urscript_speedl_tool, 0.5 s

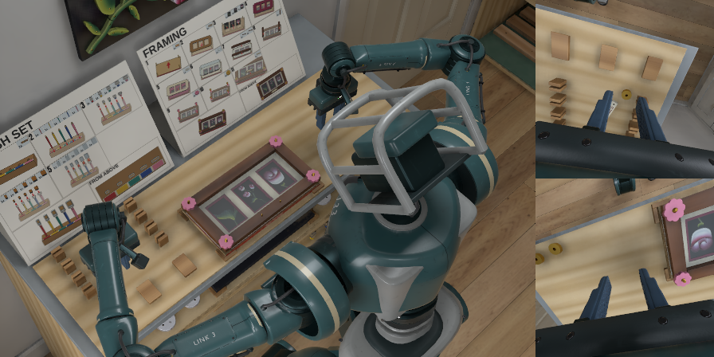R 195 1461 1144, 0 100 -1, -80 0 -60, 42. L -270 1458 732, 0 100 1, -74 0 -67, 35. Base. Camera 1588, 3 83 55, 100 -3 0

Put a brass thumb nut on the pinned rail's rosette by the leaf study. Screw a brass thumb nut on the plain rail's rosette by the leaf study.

speedl(in_tool([-0.010, -0.048, -0.005, -0.01, 0.00, -0.14]), a=5) # right
rq_move(158) # right
speedl(in_tool([0.000, 0.000, 0.000, 0.00, 0.00, 0.00]), a=5) # left
rq_move(174) # left
set_base([0.000, 0.000, 0.000])
